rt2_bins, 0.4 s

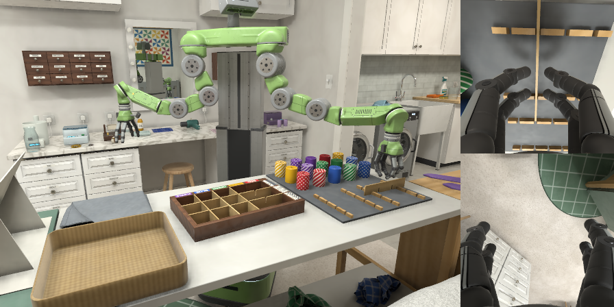R 180 -559 173, 0 0 -100, 100 2 0, 126, tips 18 -74 147, 18 74 147, -18 74 147, -18 -74 147. L 212 726 87, 0 0 -100, 77 64 0, 18, tips 19 17 146, 18 -17 147, -18 -17 147, -18 17 147. Base. Camera 1583 441 535, -92 -28 -27, -28 96 -1

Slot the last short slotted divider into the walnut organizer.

0 128 128 128 128 128 128 0 128 128 128 128 128 128 128 128 128 128 128 128 128 127 104 128 128 128 219 128 128 128 128 128 128 128 128 128 128 128 128 128 128 128
